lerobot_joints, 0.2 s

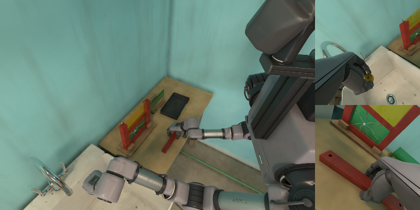R joints -21 7 100 -14 -47 36, 354 -348 795, 1 0 -100, 91 -42 1, 39, tips 15 19 124, 23 73 125, 5 73 125, -11 41 64, -27 38 59. L joints 38 -12 88 5 -92 -23, 633 137 1083, 0 0 -100, -87 50 0, 19, tips 15 -32 124, 22 -66 125, 5 -66 125, -12 -43 56, -28 -40 51. Torso joints 563. Base. Camera 392 379 1828, 8 -70 -71, -99 -12 1
{"right_j1.pos": -20.6, "right_j2.pos": 6.7, "right_j3.pos": 99.9, "right_j4.pos": -14.4, "right_j5.pos": -46.6, "right_j6.pos": 36.0, "right_grip.pos": 41, "right_thumb_x.pos": 14.7, "right_thumb_y.pos": 19.4, "right_thumb_z.pos": 124.1, "right_index_x.pos": 22.9, "right_index_y.pos": 73.4, "right_index_z.pos": 125.3, "right_middle_x.pos": 5.0, "right_middle_y.pos": 73.3, "right_middle_z.pos": 125.3, "right_ring_x.pos": -11.4, "right_ring_y.pos": 40.6, "right_ring_z.pos": 64.0, "right_little_x.pos": -27.1, "right_little_y.pos": 37.9, "right_little_z.pos": 58.6, "left_j1.pos": 37.8, "left_j2.pos": -12.2, "left_j3.pos": 87.8, "left_j4.pos": 5.0, "left_j5.pos": -92.2, "left_j6.pos": -23.4, "left_grip.pos": 20, "left_thumb_x.pos": 14.9, "left_thumb_y.pos": -32.1, "left_thumb_z.pos": 123.9, "left_index_x.pos": 22.2, "left_index_y.pos": -66.5, "left_index_z.pos": 125.4, "left_middle_x.pos": 5.0, "left_middle_y.pos": -65.9, "left_middle_z.pos": 125.3, "left_ring_x.pos": -11.8, "left_ring_y.pos": -42.7, "left_ring_z.pos": 55.7, "left_little_x.pos": -27.8, "left_little_y.pos": -40.3, "left_little_z.pos": 51.0, "t1.pos": 562.7, "forward.pos": 0.0, "left.pos": 0.0, "turn_left.pos": 0.0}

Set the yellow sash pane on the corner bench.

{"right_j1.pos": -20.6, "right_j2.pos": 6.7, "right_j3.pos": 99.9, "right_j4.pos": -14.4, "right_j5.pos": -46.6, "right_j6.pos": 36.0, "right_grip.pos": 40, "right_thumb_x.pos": 14.7, "right_thumb_y.pos": 20.2, "right_thumb_z.pos": 124.2, "right_index_x.pos": 22.6, "right_index_y.pos": 73.3, "right_index_z.pos": 125.3, "right_middle_x.pos": 5.0, "right_middle_y.pos": 73.2, "right_middle_z.pos": 125.3, "right_ring_x.pos": -11.5, "right_ring_y.pos": 40.4, "right_ring_z.pos": 65.5, "right_little_x.pos": -27.3, "right_little_y.pos": 38.0, "right_little_z.pos": 58.8, "left_j1.pos": 37.8, "left_j2.pos": -12.2, "left_j3.pos": 87.8, "left_j4.pos": 5.0, "left_j5.pos": -92.2, "left_j6.pos": -23.4, "left_grip.pos": 4, "left_thumb_x.pos": 17.6, "left_thumb_y.pos": -55.1, "left_thumb_z.pos": 114.9, "left_index_x.pos": 21.2, "left_index_y.pos": -53.0, "left_index_z.pos": 121.3, "left_middle_x.pos": 5.0, "left_middle_y.pos": -54.7, "left_middle_z.pos": 121.1, "left_ring_x.pos": -11.6, "left_ring_y.pos": -42.5, "left_ring_z.pos": 56.1, "left_little_x.pos": -27.6, "left_little_y.pos": -40.3, "left_little_z.pos": 50.9, "t1.pos": 562.7, "forward.pos": 0.0, "left.pos": -0.1, "turn_left.pos": 0.0}
